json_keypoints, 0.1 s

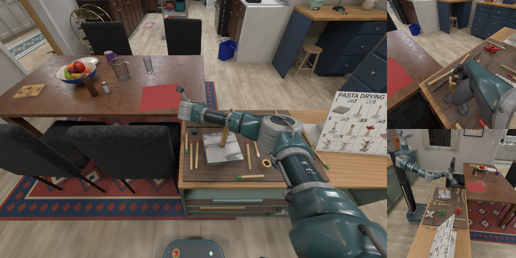R 714 -7 114, 49 28 -83, 50 -87 -1, 36, tips 15 11 124, 15 82 125, 6 44 74, -10 40 66, -22 39 60. Base. Head 0 50. Camera 132 -2 668, 64 0 -77, 0 -100 0
{"arm": {"points": [654.9, -41.6, 212.9, 699.5, 17.1, 114.0, 727.5, -32.0, 113.7], "thumb": [15.0, 11.4, 124.5], "index": [15.5, 82.1, 125.4], "middle": [6.2, 43.7, 74.3], "ring": [-9.9, 40.2, 66.3], "little": [-21.7, 39.2, 60.0]}, "base": [0.0, 0.0, 0.000], "head": [-0.001, 0.873]}

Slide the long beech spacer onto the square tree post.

{"arm": {"points": [641.2, -44.6, 217.1, 697.9, 2.5, 118.3, 714.0, -51.5, 117.9], "thumb": [15.0, 11.3, 124.5], "index": [15.5, 82.2, 125.5], "middle": [6.2, 43.3, 74.2], "ring": [-10.0, 40.2, 66.3], "little": [-21.3, 38.4, 59.5]}, "base": [0.0, 0.1, 0.000], "head": [-0.003, 0.872]}
